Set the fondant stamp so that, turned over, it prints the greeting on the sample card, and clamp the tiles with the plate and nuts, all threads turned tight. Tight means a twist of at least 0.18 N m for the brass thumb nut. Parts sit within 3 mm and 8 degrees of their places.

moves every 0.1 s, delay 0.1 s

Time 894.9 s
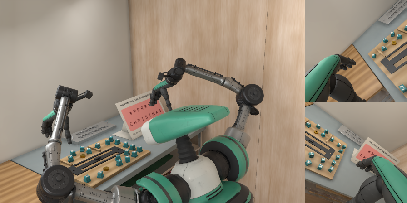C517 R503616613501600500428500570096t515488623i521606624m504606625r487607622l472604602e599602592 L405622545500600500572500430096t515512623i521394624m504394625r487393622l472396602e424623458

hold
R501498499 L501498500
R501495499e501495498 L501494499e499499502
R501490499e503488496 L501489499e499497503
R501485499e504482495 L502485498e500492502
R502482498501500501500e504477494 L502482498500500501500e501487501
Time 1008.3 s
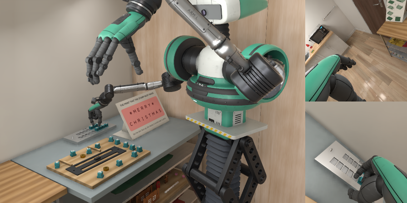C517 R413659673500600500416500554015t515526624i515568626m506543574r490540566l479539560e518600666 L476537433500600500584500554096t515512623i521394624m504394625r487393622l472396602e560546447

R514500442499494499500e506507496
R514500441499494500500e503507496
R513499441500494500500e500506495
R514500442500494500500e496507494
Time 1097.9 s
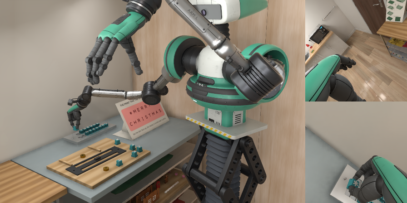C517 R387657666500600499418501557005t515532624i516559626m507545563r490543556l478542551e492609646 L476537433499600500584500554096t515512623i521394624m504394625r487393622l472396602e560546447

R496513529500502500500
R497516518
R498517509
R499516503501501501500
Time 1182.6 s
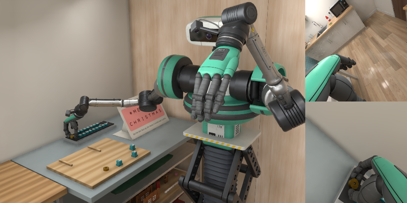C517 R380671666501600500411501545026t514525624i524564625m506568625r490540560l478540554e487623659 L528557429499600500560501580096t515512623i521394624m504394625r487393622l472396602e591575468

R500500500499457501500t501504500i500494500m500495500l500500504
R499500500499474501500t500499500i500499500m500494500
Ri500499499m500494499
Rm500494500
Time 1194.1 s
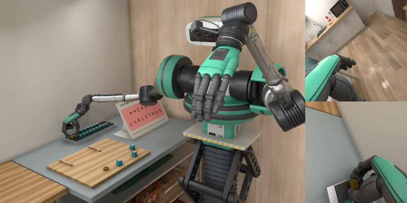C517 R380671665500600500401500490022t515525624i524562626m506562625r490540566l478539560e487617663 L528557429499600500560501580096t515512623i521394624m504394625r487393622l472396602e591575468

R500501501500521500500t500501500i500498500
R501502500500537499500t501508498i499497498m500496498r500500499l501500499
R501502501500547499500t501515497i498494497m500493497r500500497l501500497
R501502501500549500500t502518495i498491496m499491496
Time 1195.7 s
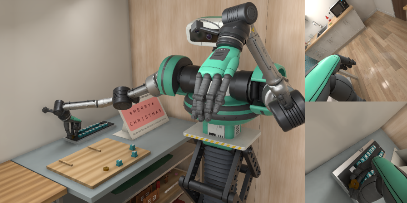C517 R380671667500600501535500594018t513527624i524559625m505561625r490540558l479540552e456611634 L528557429499600500560501580096t515512623i521394624m504394625r487393622l472396602e591575468

Rt501498500i500502500m500502500
Rt500497500i500503500m500502500
Rt500497500i500509500m500507500r500500502l500500501
Rt501499500i500510500m501507500l500500503
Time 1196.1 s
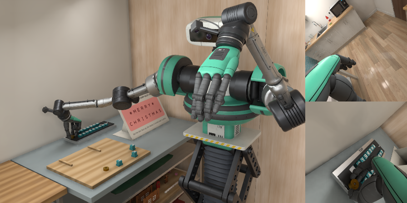C517 R380671667500600500535500594022t514524624i524561625m505563625r490540559l478540553e456611634 L528557429499600500560501580096t515512623i521394624m504394625r487393622l472396602e591575468

Rt501501500i499510500m501507500r500501504l500500503
Ri499507500m501505500r500500504l500500503
Rr500501503
Rr500500502l500500502
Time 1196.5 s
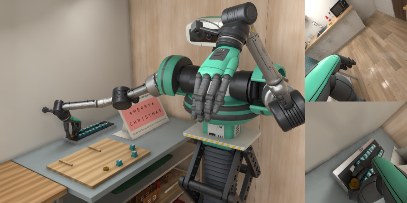C517 R380671666500600500535500594032t515524624i523571625m506571625r490540563l478540556e456611634 L528557429499600500560501580096t515512623i521394624m504394625r487393622l472396602e591575468

Ri501502501m500500501r500500502
Ri501501501
Ri501500501m500499501l501499501
Rl501499501
R500502500500490500500i500499500m500499500
R500502499499478500500i500499500m500499500e522519523
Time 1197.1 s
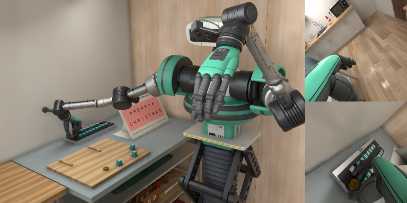C517 R380671667500600500535500594032t515524624i524572626m507571626r490540566l479539559e456611634 L528557429499600500560501580096t515512623i521394624m504394625r487393622l472396602e591575468

R501501500499469500500i500498500m500499500e530525527
R500500502499463500500m500499500
R500501502500457500500i500498500
R500501500500453500500i500498500
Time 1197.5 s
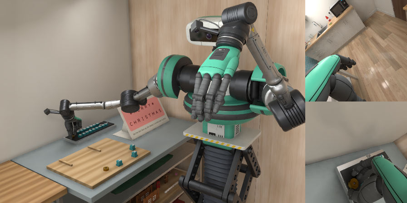C517 R380671666500600500498500600030t515524624i524570625m506570625r490540566l479539559e467619644 L528557429499600500560501580096t515512623i521394624m504394625r487393622l472396602e591575468

R500500500499451501500
R500500500499450501500
R500500500499450501500
R500500499499451501500e524494522
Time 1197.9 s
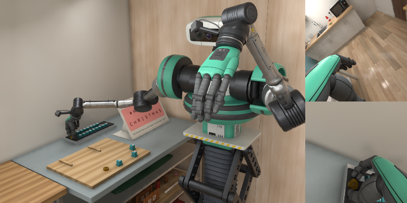C517 R380671666500600500437500578029t515524624i524568625m506569625r490540566l479539559e482622655 L528557429499600500560500580096t515512623i521394624m504394625r487393622l472396602e591575468

R500500500499451501500i500499500m500499500
R500500500499451501500t500504500i500495500m500495500
R500500500499452501500
R500500500500465501500t500504500i500495500m500495500
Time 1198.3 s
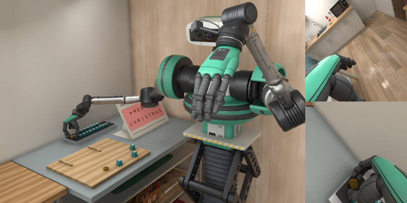C517 R380671666501600500402501521027t515525624i523566625m506567625r490540566l479539559e489619662 L528557429499600500560501580096t515512623i521394624m504394625r487393622l472396602e591575468

R500500500500483501500t500499500i500495500m500495500
Ri500495500m500495500
Rt500501500i500499500m500499500
Rt500510498i499497498m500498498r500500499l500500499
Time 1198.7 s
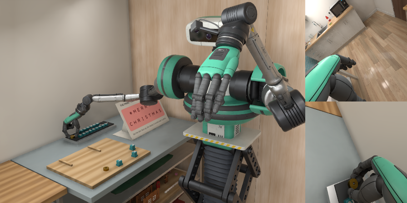C517 R380671666500600500401500490021t515526624i524561626m506562626r490540566l479539559e488617663 L528557429499600500560501580096t515512623i521394624m504394625r487393622l472396602e591575468

R501500500500502500500t501516496i499495497m500495497r500500497l500500497
R500500500500515500500t501519495i499492497m499493497l501500497
R499501501500532499500t501517496m499492497r500500497
R499501501500544500500r500500497l501501498
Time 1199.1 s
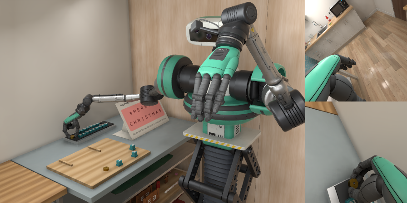C517 R380671666500600500400500503018t515529624i524561625m506562625r490540563l479539557e488617663 L528557429499600500560501580096t515512623i521394624m504394625r487393622l472396602e591575468

R499501501500548500500t502516495l500500498
R499501501500549500500r500500497l500500498
R499501501501549499500l500500498
R500501501501549499500r500501497l500501498e472501478
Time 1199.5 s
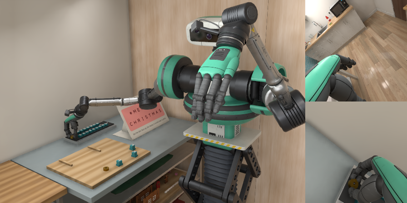C517 R380671666500600499422501563017t514528624i524560625m506561625r490540560l479539554e486621659 L528557429499600500560501580096t515512623i521394624m504394625r487393622l472396602e591575468

R500501501501549499500
R500501501501549499500
R500501501501549499500t504517495r499501499l500501499
R500501501501546499500
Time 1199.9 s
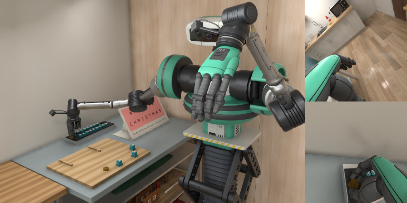C517 R380671666500600499478500598017t514528624i524560625m506561625r490541558l479540552e474621650 L528557429499600500560501580096t515512623i521394624m504394625r487393622l472396602e591575468

R500501500500540499500e463478467
R500501500500535499500t503514497i499495499m500494498r500501499e466471469
R501500501500523499500t501505499i500498499m500497499
R501500501500508500500t500499500i500501500m499500500r500499500
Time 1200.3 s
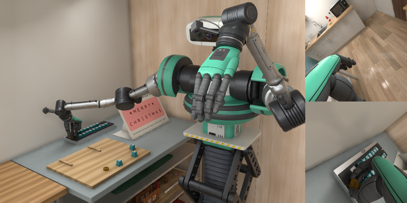C517 R380671667500600500531500595017t514528624i524560625m506562625r490542557l478541552e459613637 L528557429499600500560501580096t515512623i521394624m504394625r487393622l472396602e591575468

R500501500499488500500t500499500m500501500r500499501e512511513
R500501500499474500500t500498500i500502500m500502500e525521525
R500500500499464500500t500498500i500502500m500503500
R500500501500458500500t500496500i500504500m500504500e537521533
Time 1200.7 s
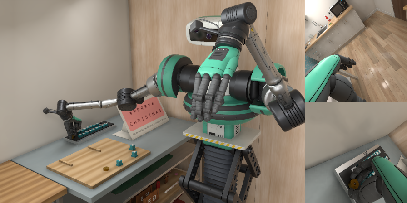C517 R380671666500600500513500599022t514526624i524562625m506563625r490541557l478541552e461615640 L528557429499600500560501580096t515512623i521394624m504394625r487393622l472396602e591575468

R500500501500453500500i500504500m500504500
R500500501500452500500t500499500i500505500m500504500r500500502l500499501
R500500500499451500500t500501500l500499502
R501500499499451501500i500501500m500501500
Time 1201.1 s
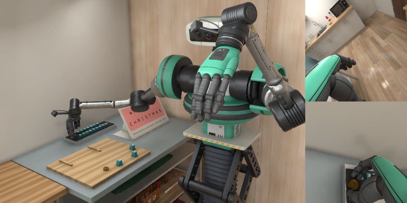C517 R380671666501600500451500587029t514523624i524567625m505568625r490541558l478541552e476621652 L528557429499600500560500580096t515512623i521394624m504394625r487393622l472396602e591575468

R501500499499451501500r500500501
R501500500499451501500r500500501l501500501e521492520
R500500500499451501500t501504500i500498501m501497500r500499507l501499506
R500500500499451501500t501505500i500497501m501496500
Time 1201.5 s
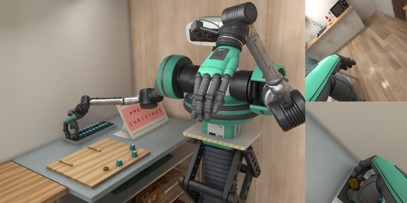C517 R381671666501600500407501537029t514524624i524567625m506569625r490541560l479540554e487621660 L528557429499600500560501580096t515512623i521394624m504394625r487393622l472396602e591575468

R499500500499456501500i500496500m501496500
R499500500499473501500t500499500i500494500m500496500
Ri500495500m500496500
R500500499500500500500i499500500m500496500
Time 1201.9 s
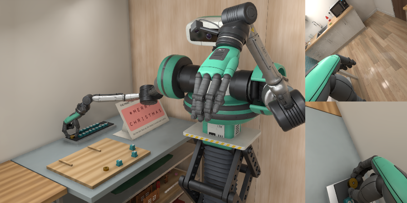C517 R380671666500600500401500489021t515527624i524563626m506563625r490540566l479539559e488616663 L528557429499600500560501580096t515512623i521394624m504394625r487393622l472396602e591575468

Rm500496500
R501500500500501500500m500495500
R501500500500506500500t500505499i500496499m500499499
R501501500500523500500t501509498i500494499m499497498r500500497l500500498
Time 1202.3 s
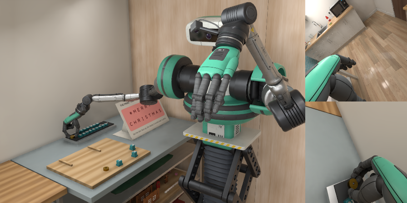C517 R380671666500600500400500491021t515526624i523563626m507561626r490540566l479539559e488617663 L528557429499600500560501580096t515512623i521394624m504394625r487393622l472396602e591575468

R500502500500539500500t501512497i499492498m499495497
R500501501500547500500t502513497m500494497r500500497l501500497
R500501501500549499500t503514497i499493498m500493498r500500497
R500501501500550499500t504516496i499492497m500493497r500500497l501501498
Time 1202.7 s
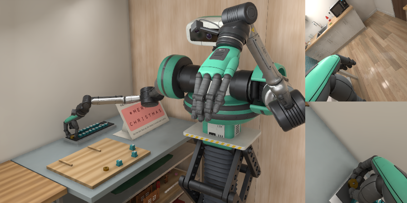C517 R380671666500600499409500541017t514528624i524561625m506560625r490540563l479539557e489619662 L528557429499600500560501580096t515512623i521394624m504394625r487393622l472396602e591575468

R499501500501550499500r500500497l500500498e474503480
R500501500501549499500r500500497l500500498
R500501501501549499500l500500498
R499501500501549499500r500501497l500501498
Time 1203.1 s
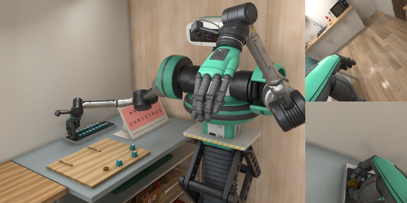C517 R381671666500600499455501589017t514528624i524561625m506560625r490540559l479540554e479621655 L528557429499600500560501580096t515512623i521394624m504394625r487393622l472396602e591575468

R499501500501548499500
R499501500501543499500
R499501499500538499500t506516495r500501499l500501499e464474467
R500500500500529500500t503509498i499496499m500496499
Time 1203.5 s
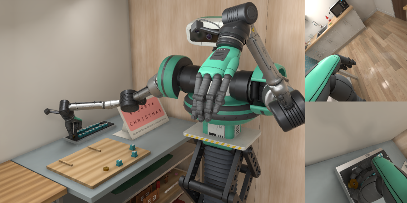C517 R381671666500600500515500599017t513528624i524560625m506560625r490541557l479541552e464618642 L528557429499600500560501580096t515512623i521394624m504394625r487393622l472396602e591575468

R500500502500517500500t501500500i500499500m500499500r500500501l500500501
Rt500499500i500501500m500500499r500499501l500499501
Rt500498500m500501500
Rt501498500i500502500m500502500
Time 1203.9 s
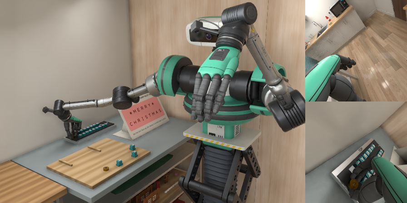C517 R381671667500600500535500593020t512526624i524561625m506562625r490540558l478541553e456611635 L528557429499600500560501580096t515512623i521394624m504394625r487393622l472396602e591575468

Rt501498500i500503500m500503500
Rt501496500i500505500m500504500
Rt500497500i500506500
Rt500499500
Rt500501500
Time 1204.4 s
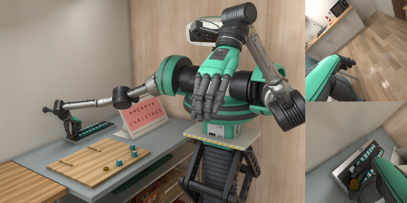C517 R381671667500600500535500594028t513522624i524565624m506565625r490540558l478540553e456611635 L528557429499600500560501580096t515512623i521394624m504394625r487393622l472396602e591575468

hold
Rt500501500
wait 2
R500501499500487500500i501500501
R500501499500474500500i501499501e525521525
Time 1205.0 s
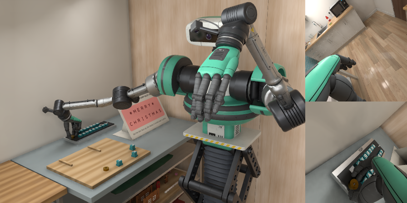C517 R381671667500600500535500594028t513523624i524568624m506566625r490540558l478540553e456611635 L528557429499600500560501580096t515512623i521394624m504394625r487393622l472396602e591575468

R501500500500466500500
R500500501499461500500i500499500e536521530
R499501501499455500500
R500501501499452500500
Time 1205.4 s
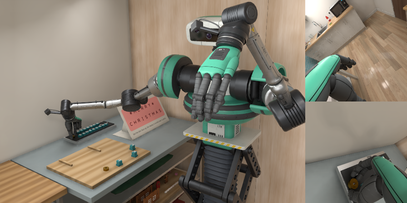C517 R380671666500600500494500600028t513523624i525567625m506566625r490540558l478540553e468618645 L528557429499600500560501580096t515512623i521394624m504394625r487393622l472396602e591575468

R500500500499451501500
R500500500499451501500e533500528
R500500500500451501500
R500500499500451501500i500499500
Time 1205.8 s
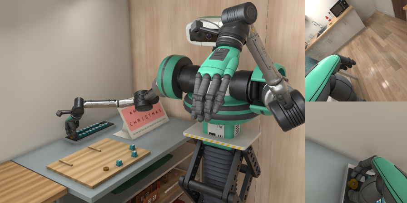C517 R380671666501600500433501574028t513523624i524566625m506566625r490540558l478540553e482621657 L528557429499600500560500580096t515512623i521394624m504394625r487393622l472396602e591575468

R500500499499451501500t502503500i499498500m500498500r500500508l501499507
R500500500499451501500t502505500i499496500m500496500
R500500500499454501500i500496500
R500500500499470501500t501504500i500496500m500496500
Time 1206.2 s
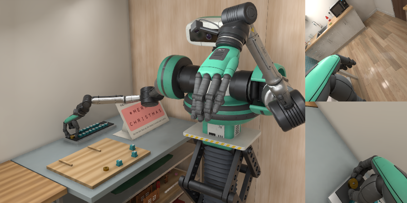C517 R381671666501600501401501516023t514526624i524564625m506564625r491540564l479539558e489618663 L528557429499600500560501580096t515512623i521394624m504394625r487393622l472396602e591575468

Rt501499500i500499500m500501500
Rt500506499i499498499m500498499r500500499l500500499
Rt500512497i499495498m500495498r500500497l500500497
R500500500500501500500t501517495i499492497m499492497
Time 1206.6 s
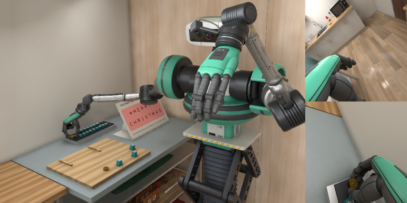C517 R380671666500600500401500489021t515527624i524563625m506563625r490540566l479539559e488617664 L528557429499600500560501580096t515512623i521394624m504394625r487393622l472396602e591575468

R500500500500504500500r500500497l501500497
R500500500500520500500i499492498m500492497r500500497
R499501500500536499500i498492498l501501498
R499501500500546500500r499500497l500500498
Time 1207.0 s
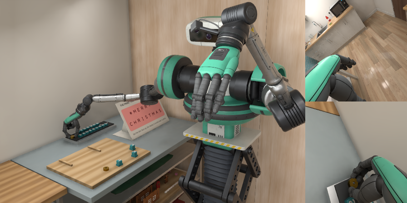C517 R381671666500600500400500500017t515530624i524562625m506561624r491540562l479539556e489617664 L528557429499600500560501580096t515512623i521394624m504394625r487393622l472396602e591575468

R499501500500549500500l500500498
R499501501500550500500t503516496r500501497l500500498
R499501501501549499500e475503480
R500501501501549499500
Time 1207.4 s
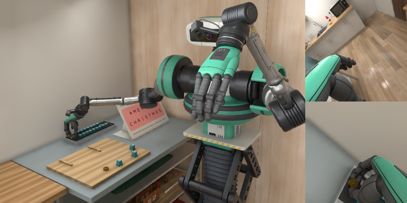C517 R380671666500600499420500560017t513529624i524561625m506561625r490540559l479540553e486621660 L528557429499600500560501580096t515512623i521394624m504394625r487393622l472396602e591575468

R500501501501549499500r499501499l500501499
R500502501500550499500
R500501500500549499500
R500501500500544499500t505517495i499494498r500501499l500501499e461483465
